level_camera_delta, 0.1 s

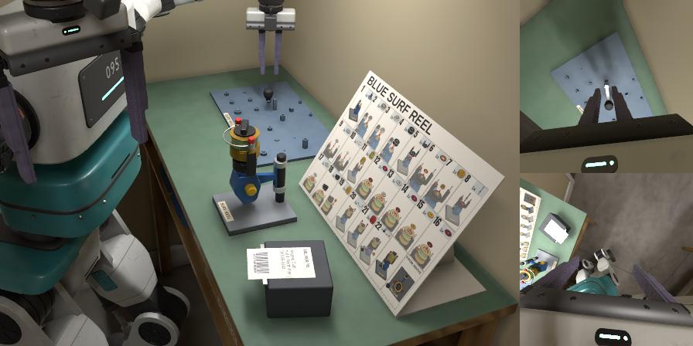R -199 352 560, 0 100 0, -78 0 -63, 128. L 35 650 1464, 0 100 -6, 100 0 -3, 27. Base. Camera 757, 1 56 83, 100 -1 0

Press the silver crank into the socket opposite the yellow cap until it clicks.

R500500500 L500500500500500500500 B500500500
